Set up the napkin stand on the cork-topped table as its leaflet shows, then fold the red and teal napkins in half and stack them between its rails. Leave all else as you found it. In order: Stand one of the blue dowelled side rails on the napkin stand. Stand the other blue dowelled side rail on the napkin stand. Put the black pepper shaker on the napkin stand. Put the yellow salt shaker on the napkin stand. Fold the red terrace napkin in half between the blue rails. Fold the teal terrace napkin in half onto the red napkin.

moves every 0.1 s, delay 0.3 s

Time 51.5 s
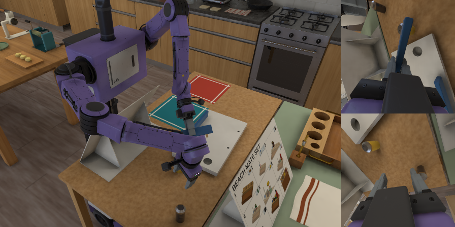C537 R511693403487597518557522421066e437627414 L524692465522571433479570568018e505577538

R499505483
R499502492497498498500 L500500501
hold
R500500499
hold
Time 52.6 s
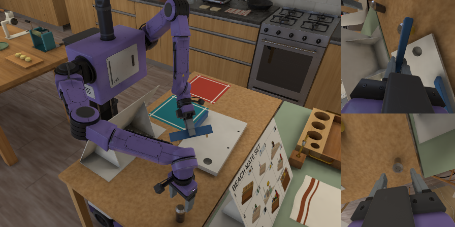C537 R509697384500600500568500427066e431628411 L524692465522571433479570568018e506577538

R500535500
R500533500
R500529500
R500524500e503515505
R500516500
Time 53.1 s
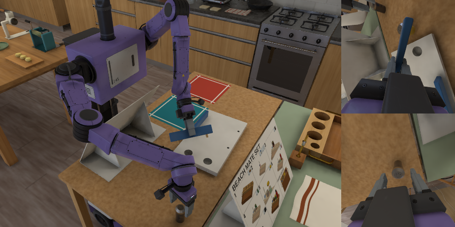C537 R509707384500600500567500426066e432632412 L524692465522571433479570568018e506577538

hold
hold
R500500500500500500460
R500499501500500500460
R500499501500500500460
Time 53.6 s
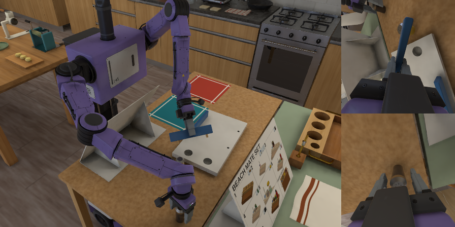C537 R509716384500600500567500426066e434638414 L524692465522571433479570568018e506577538

R500500500500500500490
R499500500500500500490
R499500500500500500490
hold
hold
hold
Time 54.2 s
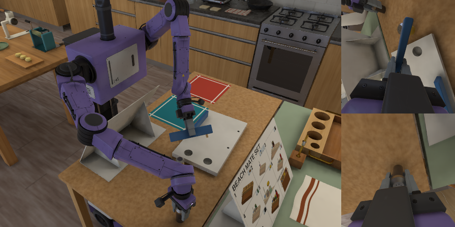C537 R509716384500600500567500426037e434638414 L524692465522571433479570568018e506577537

hold
R500490500
R500479500
R501463500
R500453501 L501499501
R500446501 L505499503501498500500
R500445501e491477495 L513500505504496501500
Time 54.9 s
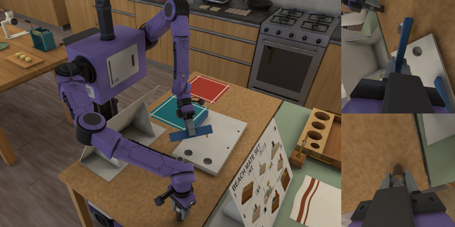C537 R509713384500600500567500426037e434636413 L524692465521571433479570568018e506577538

R500455500 L531501512511489504500
R500468500 L550502518518483508500
R500484500 L563501524523478511500
L568500527524476513500
L569499528523475515500
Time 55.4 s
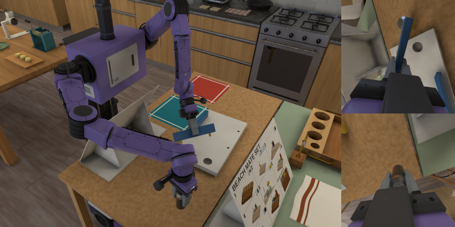C537 R509693384501600500567500426037e430627410 L529692467524576439473565571018e505576537

R500499500 L568498527522474516500
L567498527521474518500
L565499526520475519500
L559507524517478518500
L550518521514481516500
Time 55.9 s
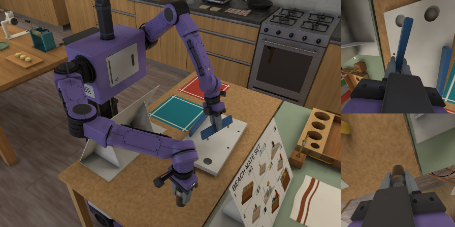C537 R509690384500600500567500426037e430625410 L557693478520595475437532571018e506579535

L533531515509487511500
L518537509
L506536503
L501530501
L500520500
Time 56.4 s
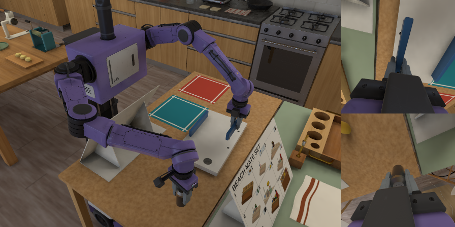C537 R510690384500600500567500426037e430625410 L578699486500600499416501554018e520600533

L500512500
L500505500500500500500
hold
hold
hold
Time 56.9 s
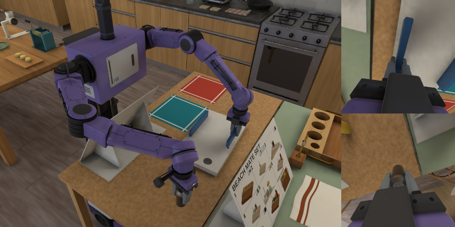C537 R509690384500600500567500426037e430625410 L579709487500600499415500553018e523610532

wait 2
L500502501
L499504501
L499506501
L499507501
L500507500
L500507500
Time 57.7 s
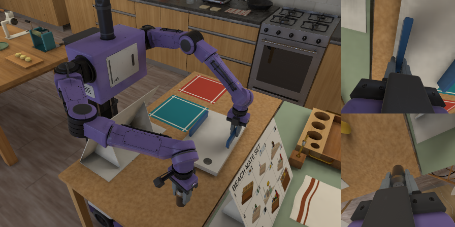C537 R509690384500600500567500426037e430625410 L579710487500600500415500553018e523611532

L500507500
L500507501
L500507500
L500507500
L500507500501500500500
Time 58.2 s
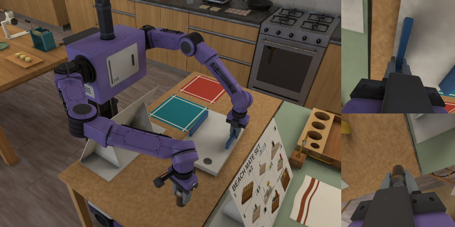C537 R510690384500600500567500426037e430625410 L578713487500600500415500553018e523613532

L500507501
hold
L500499500
L500499500500500500500
hold
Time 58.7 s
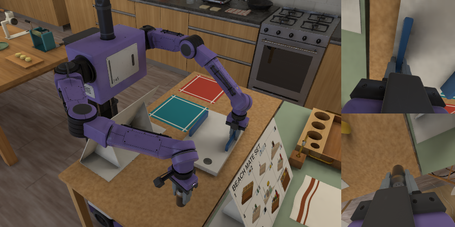C537 R509690384500600500567500426037e430625410 L579716487500600500415500553018e524616531

hold
hold
hold
L500500501500500500522
hold
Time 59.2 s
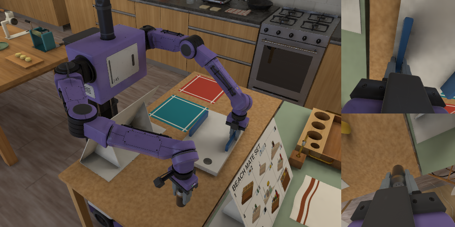C537 R510690384500600500567500426037e430625410 L579716487500600500415500553018e524616531

hold
hold
L499499500
L499491500
L499481500
L500467500
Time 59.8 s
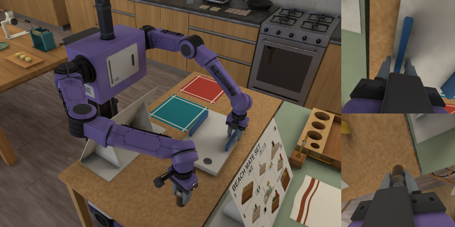C537 R509690384500600500567500426037e430625410 L579716487500600500415500553040e524616531

R501499503500501500500 L500457501
R506499513500506500500 L503452505
R513499526500512500500 L506452510
R521499542500519500500 L511463516
R527498554500523500500e517495508 L514477521
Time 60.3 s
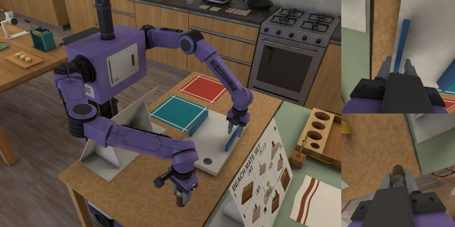C537 R510690384500600500567500426037e430625410 L579707487500600500415500553040e523609532

R531498562500526500500 L515489524
R532498564500528500500 L516494525
R532499564500529500500 L516495524
R531498564500529500500e532492522 L516495524
R531498564500529500500e533495525 L516494524
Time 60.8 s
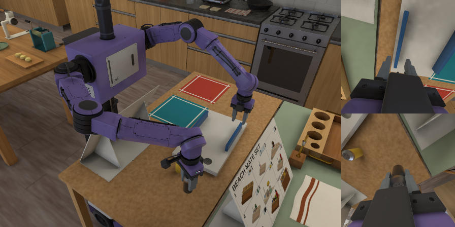C537 R518690401500600500547500411037e435623413 L583693493500600500415500553040e523599537

R531499564501529500500e534498528 L516495524
R532498564501529500500e533496532 L517495524
R531500563500528499500e534496535 L516496524
R528508557500525500500e531503536 L514496522
R523518547500521499500 L512496518
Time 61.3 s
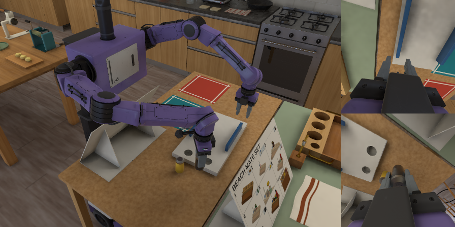C537 R530690427500600500507500400037e448620422 L589691503500600500415500553040e526597543

R515531532500514500500 L508497512
R508538516500508499500
R503537505
R501531500 L500499500
R499521499
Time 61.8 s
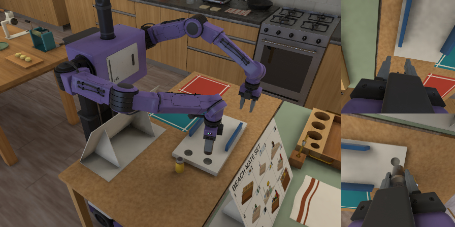C537 R541694449500600500473500404037e460622436 L595690511500600500415500553040e529597547

R499512500
R500505500
hold
hold
hold
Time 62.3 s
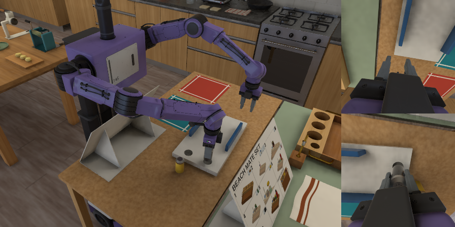C537 R542706451500600500470500405037e462628439 L595690512500600500415500553040e529597547

hold
R499502500
R500504500
R500506500
R500507500
R500507500
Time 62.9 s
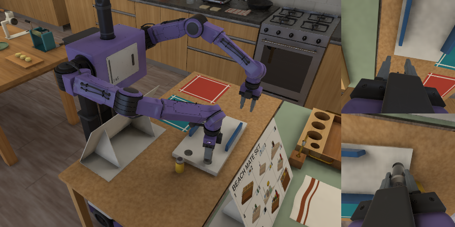C537 R542707451500600500470500404037e462628439 L595690512500600500415500553040e529597547

R500507500
R500506500
R500507500
R500507500
R500507500
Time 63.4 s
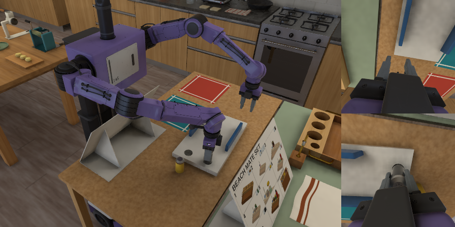C537 R542710451500600500470500404037e463630440 L595690512500600500415500553040e529597547

R500507500
R499507501
R499507501
R500506500
hold
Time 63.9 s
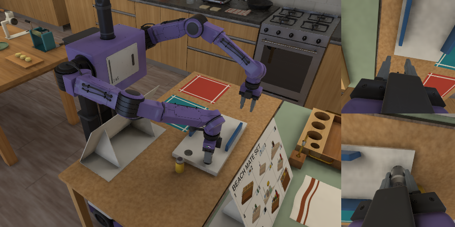C537 R542713450500600500470500404037e463632441 L595690512500600500415500553040e529597547

hold
hold
hold
R501500500
hold
hold
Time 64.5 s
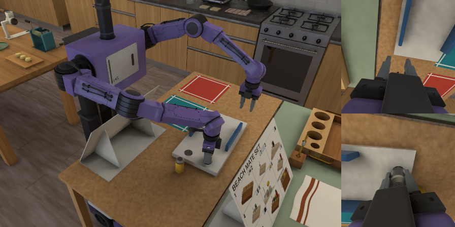C537 R542715451500600500470500404037e463633442 L595689512500600500415500553040e529597547

hold
hold
R499501499500500500525
hold
hold
R500500500
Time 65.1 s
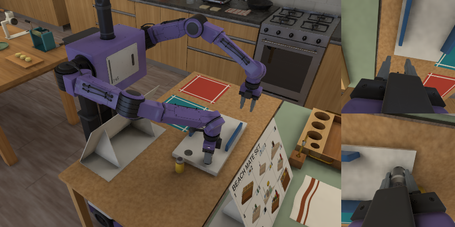C537 R542715451500600500470500404037e463632442 L595690512500600500415500553040e529597547

R500498500
R500491501
R500480500
R500464500
R498451500
R489445497501495501500e488468479
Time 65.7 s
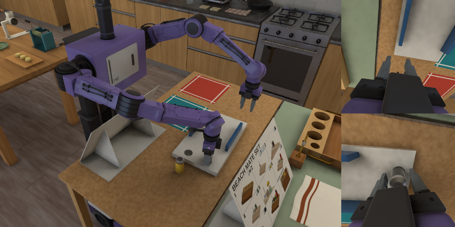C537 R542714451500600500471500404062e463632442 L595690512500600500415500553040e529597547

R477449494501490501504e479467470
R460470490501481501500e466476458
R445492487500475501500e456486452
R436509485501471501500
R436514486501470501500
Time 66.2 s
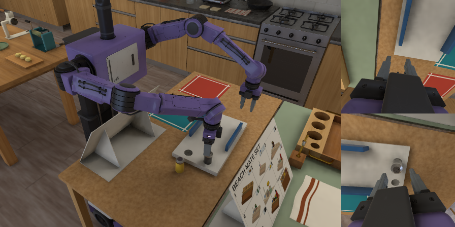C537 R540696450500600500474500403065e459621435 L595690512500600500415500553040e529597547

R447513488501475501500
R460509492500481501500
R476506495500489501500
R487504498500494501500
R494502499
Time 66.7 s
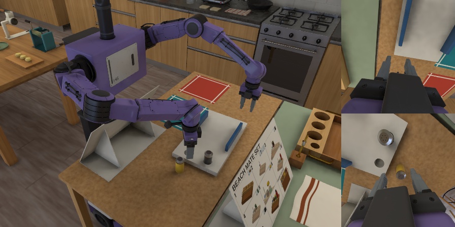C537 R517696444500600500511500401066e441617417 L595690512500600500415500553040e529597547

hold
hold
hold
R500506500
R499514500e502511500
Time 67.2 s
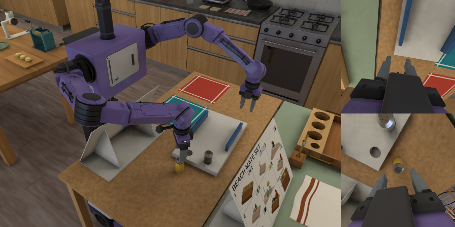C537 R510698443499600500522500402066e436617414 L595690512500600500415500553040e529597547

R499525501500499500500
R498531501500499499500
R499534500
R499533500
R500529500
R500523500e503515502
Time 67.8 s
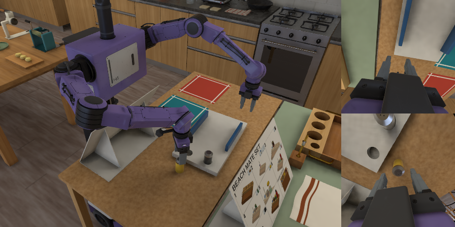C537 R510704443499600500522501403066e437621414 L595690512500600500415500553040e529597547

R500515500
hold
hold
R499500500500500500460
R499500500500500500460
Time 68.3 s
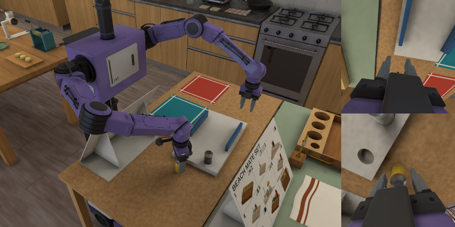C537 R510716443500600500523500403066e438627415 L595690512500600500415500553040e529598547

R500500500500500500460
R500500500500500500490
R500500500500500500490
R500500500500500500490
hold
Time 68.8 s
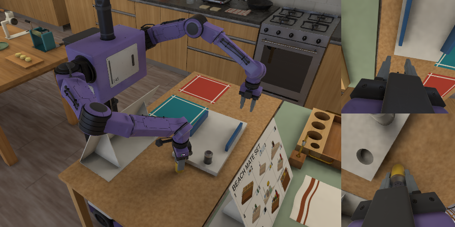C537 R510716443500600500522500403037e438627415 L595690512500600500415500553040e529598547

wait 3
R500491500
R500481500
R500466500
R500456501e493479496
R500450501
R499450501
R500456500
R500465500
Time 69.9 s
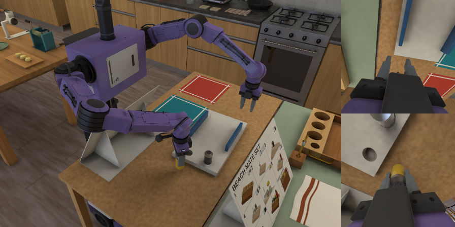C537 R510708443500600500522500403037e437622414 L595690512500600500415500553040e529598547

R500478500
hold
hold
hold
R500499500
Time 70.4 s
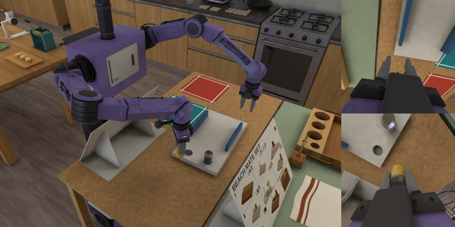C537 R510691443500600500522500403037e434614413 L595690512500600500415500553040e529597547

hold
B496500504
B483500516
B467499533
R497497504 L497497505 B455498545
R495495507 L495495508 B452498548
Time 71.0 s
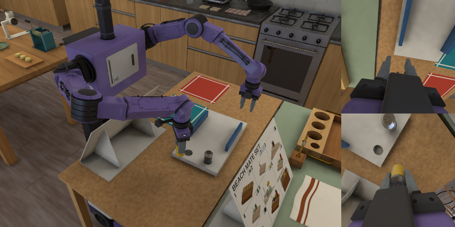C537 R510690443500600500523500403037e434613414 L595690512500600500415500553040e529597548

B457498541
B471499529
hold
R506505493 L506505492
hold
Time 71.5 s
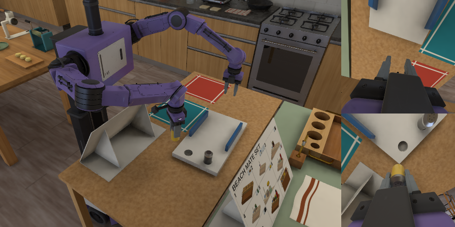C537 R504689469500600500536499407037e434613427 L578689549500600500408501540040e508597574

hold
hold
hold
hold
hold
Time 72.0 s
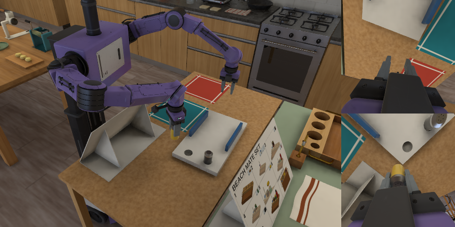C537 R504691470499600501538501407037e434613429 L577690551500600501408499538040e505597577

hold
hold
hold
R506498497500496500500
R517498491500490500500
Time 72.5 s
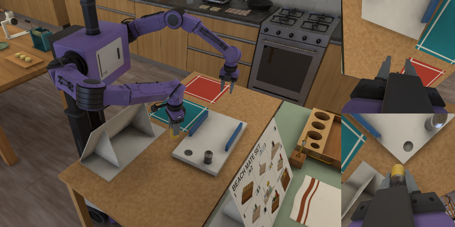C537 R504691470500600500538501408037e434613429 L577690552500600500408500538040e505597577

R532498485500482500500
R543499481500476499500e521515516
R542510484499476499500e522521518
R534522488499479499500e521524518
R520534494499487499500e515525513
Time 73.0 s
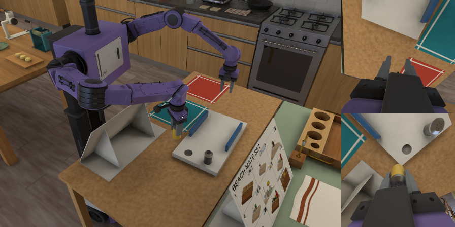C537 R508690468499600500546501411037e436614431 L576690553500600500408500538040e505597577

R510537497e510524509
R503534499
R500528499
R500518500
R500510500
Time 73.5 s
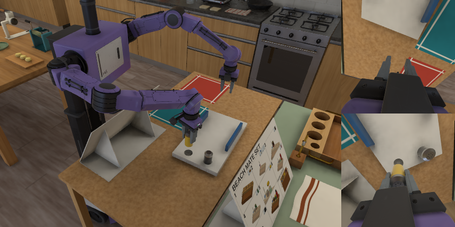C537 R521699464500600500567500426037e444623437 L577690553500600500408500538040e505597577

R500504501
hold
hold
R499500500
hold
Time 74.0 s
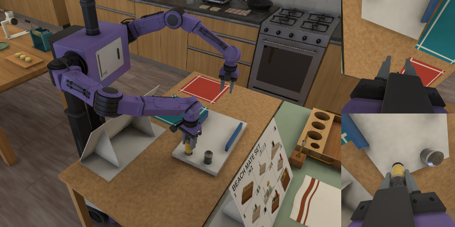C537 R521706464500600500568500426037e445627438 L577690553500600500408500538040e505597577

hold
R500501500
R500503500
R499505500501499501500
R499506500
R499507500
R500507500500500500500
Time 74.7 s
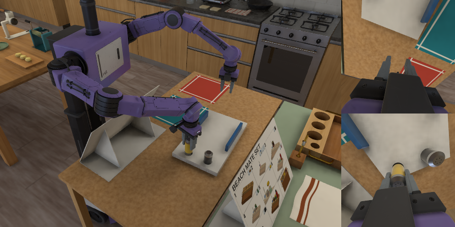C537 R521707464500600500568500426037e445627438 L577690553500600500408500538040e505598577

R500508500
R500507500
R499507500
R500507500
R500507500
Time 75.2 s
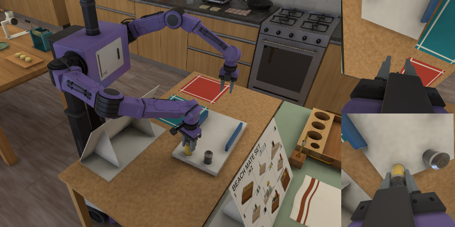C537 R521710464499600500568501427037e445629439 L577690553500600500408500538040e505598577

R500507500
R500507500
R500506500
R500504500
hold
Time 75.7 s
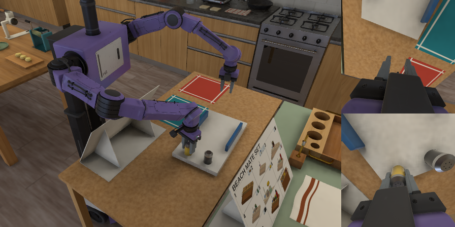C537 R521713464499600500568501427037e445630440 L577690553500600500408500538040e505598577

hold
hold
R500500500
hold
hold
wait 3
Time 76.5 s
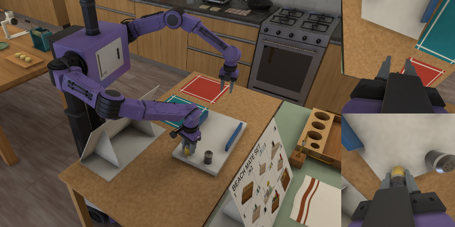C537 R521714464500600500568501427037e446631440 L576690553500600500408500538040e505598577

hold
hold
R500500500500500500525
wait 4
R500494500
R499486500
R499470500
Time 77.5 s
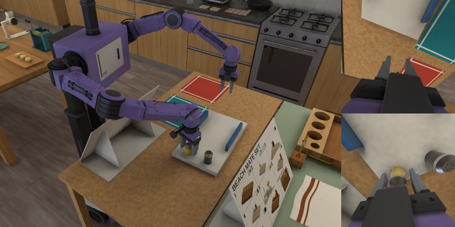C537 R521714464500600500568501427062e446631440 L577690553500600500408500538040e505598577

R500454501
R500446510500502500500e497472496 L499502498500504500500
R500448524500505500497e501473502 L498505496500509500505
R500465542500508500500e508480511 L497510493500517500500
R500486557500510500500e517489521 L496514490500522500509
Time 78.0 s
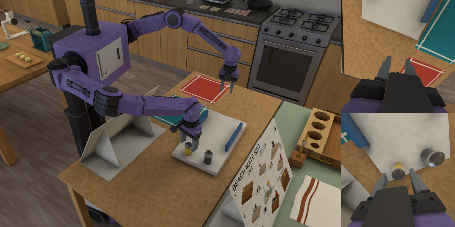C537 R521704464500600500568500427062e445626438 L577690553500600500408500538040e505598577

R500505567500512501500e521496529 L495516489500526500500
R500514571500513501496e524501535 L495517488500528500504
R500516572500514500500e524504538 L494517488500529500500
R499517573500514500500e522505541 L494517488499529500500
R499516572500514499500e521507543 L495516488499528500500
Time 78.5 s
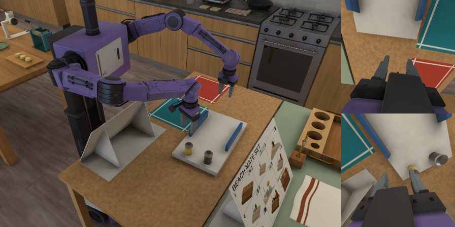C537 R521695483500600500558500419055e448619443 L575694549500600501421500561053e506600576

R499517571500513500500 L495517488500528500500
R500514562500511500500 L496514489500524500500
R500512549501509500500 L496511491500519500500
R500507532501506499500 L497507494500512500500
L498503497500507500500
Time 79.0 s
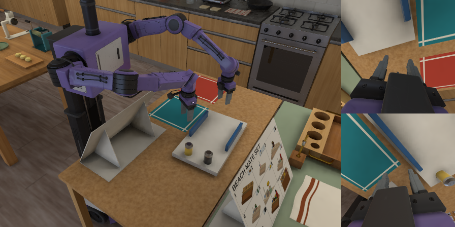C537 R520702513499600499541500409055e458621461 L573701544500600500452500588053e507604576

R499501506 L499501498
hold
hold
hold
B500500501
